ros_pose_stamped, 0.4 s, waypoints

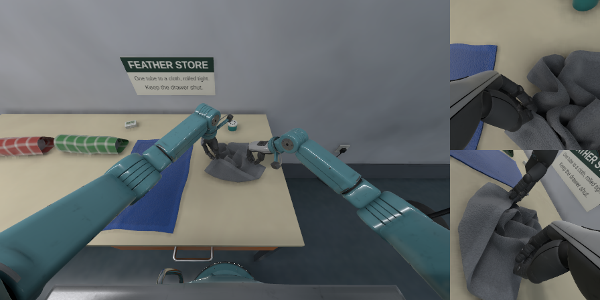R 543 -127 841, 2 2 -100, 68 73 2, 3, tips 15 38 124, 21 56 125, 4 56 125. L 559 37 851, -34 -40 -85, -56 -64 53, 0, tips 14 -47 121, 25 -50 123, 4 -55 124. Base. Head 0 49. Camera 142 0 1372, 66 0 -75, 0 -100 0
right_pose: {position: {x: 0.5430, y: -0.1266, z: 0.8405}, orientation: {x: 0.364, y: 0.931, z: 0.011, w: 0.004}}
right_gripper: {position: 0.0026}
right_thumb: {thumb_x: 0.0150, thumb_y: 0.0382, thumb_z: 0.1243}
right_index: {index_x: 0.0211, index_y: 0.0559, index_z: 0.1253}
right_middle: {middle_x: 0.0037, middle_y: 0.0558, middle_z: 0.1250}
left_pose: {position: {x: 0.5594, y: 0.0375, z: 0.8506}, orientation: {x: 0.900, y: -0.338, z: -0.093, w: 0.259}}
left_gripper: {position: 0.0000}
left_thumb: {thumb_x: 0.0142, thumb_y: -0.0466, thumb_z: 0.1215}
left_index: {index_x: 0.0251, index_y: -0.0504, index_z: 0.1232}
left_middle: {middle_x: 0.0043, middle_y: -0.0552, middle_z: 0.1244}
base: {forward: 0.0000, left: 0.0000, turn_left: 0.000}
head: {pan: 0.002, tilt: 0.851}

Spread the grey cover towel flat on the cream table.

right_pose: {position: {x: 0.5367, y: -0.1362, z: 0.8381}, orientation: {x: 0.341, y: 0.940, z: 0.020, w: 0.007}}
right_gripper: {position: 0.0217}
right_thumb: {thumb_x: 0.0150, thumb_y: 0.0268, thumb_z: 0.1245}
right_index: {index_x: 0.0213, index_y: 0.0667, index_z: 0.1253}
right_middle: {middle_x: 0.0043, middle_y: 0.0671, middle_z: 0.1250}
left_pose: {position: {x: 0.5595, y: 0.0374, z: 0.8501}, orientation: {x: 0.900, y: -0.339, z: -0.100, w: 0.256}}
left_thumb: {thumb_x: 0.0190, thumb_y: -0.0695, thumb_z: 0.1094}
left_index: {index_x: 0.0199, index_y: -0.0380, index_z: 0.1165}
left_middle: {middle_x: 0.0048, middle_y: -0.0454, middle_z: 0.1201}
head: {pan: 0.011, tilt: 0.849}
